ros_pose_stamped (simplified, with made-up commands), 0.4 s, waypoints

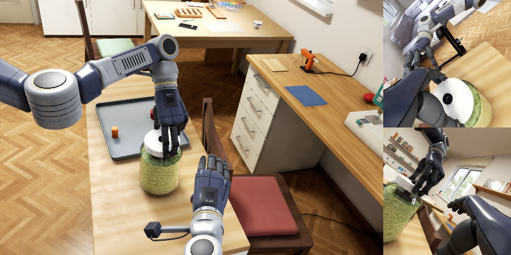R 600 -107 1024, 35 65 -68, 32 60 73, 96, tips 15 -12 123, 21 106 124, 4 106 125, -13 107 122, -28 104 102. L 546 42 1046, -1 0 -100, 1 100 0, 87, tips 17 4 125, 24 -98 125, 5 -97 125, -10 -42 56, -22 -41 51. Base. Camera 326 -532 1581, 36 70 -62, 92 -37 12
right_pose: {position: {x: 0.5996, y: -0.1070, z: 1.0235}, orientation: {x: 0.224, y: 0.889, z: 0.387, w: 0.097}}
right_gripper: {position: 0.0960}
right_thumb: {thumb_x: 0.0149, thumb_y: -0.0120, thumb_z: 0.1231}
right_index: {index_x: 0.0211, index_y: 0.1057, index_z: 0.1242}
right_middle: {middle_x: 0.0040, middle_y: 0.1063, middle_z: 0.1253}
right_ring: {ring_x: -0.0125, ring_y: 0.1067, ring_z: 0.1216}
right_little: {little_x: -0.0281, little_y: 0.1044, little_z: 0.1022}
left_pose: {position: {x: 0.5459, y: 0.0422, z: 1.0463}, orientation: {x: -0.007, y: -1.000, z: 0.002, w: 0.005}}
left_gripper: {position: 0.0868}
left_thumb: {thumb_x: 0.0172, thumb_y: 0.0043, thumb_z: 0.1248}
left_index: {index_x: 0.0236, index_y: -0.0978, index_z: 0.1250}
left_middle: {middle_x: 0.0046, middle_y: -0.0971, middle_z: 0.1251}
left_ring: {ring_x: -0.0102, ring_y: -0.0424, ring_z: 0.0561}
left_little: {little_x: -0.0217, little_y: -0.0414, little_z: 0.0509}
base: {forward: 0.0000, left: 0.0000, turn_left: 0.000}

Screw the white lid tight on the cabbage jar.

right_pose: {position: {x: 0.5995, y: -0.1066, z: 1.0238}, orientation: {x: 0.223, y: 0.889, z: 0.387, w: 0.097}}
left_pose: {position: {x: 0.5466, y: 0.0429, z: 1.0361}, orientation: {x: -0.155, y: -0.988, z: -0.003, w: 0.011}}
left_gripper: {position: 0.0720}
left_thumb: {thumb_x: 0.0169, thumb_y: -0.0347, thumb_z: 0.1237}
left_index: {index_x: 0.0222, index_y: -0.0760, index_z: 0.1263}
left_middle: {middle_x: 0.0055, middle_y: -0.0789, middle_z: 0.1240}
left_ring: {ring_x: -0.0105, ring_y: -0.0423, ring_z: 0.0559}
left_little: {little_x: -0.0211, little_y: -0.0410, little_z: 0.0513}
